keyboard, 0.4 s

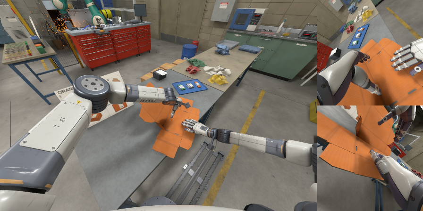R 238 678 395, -22 95 22, -67 -31 67, 24, tips 56 104 75, 27 141 100, 5 145 110, -18 145 97, -40 123 85. L 118 535 489, 1 100 0, -54 1 -84, 96, tips 15 13 123, 21 -106 124, 4 -107 125, -12 -107 122, -27 -102 104. Base. Head -2 45. Camera 1459, 0 70 71, 100 0 0

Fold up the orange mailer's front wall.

R> d1 z4 middle 0 3 -3 L> f64 w1 x1
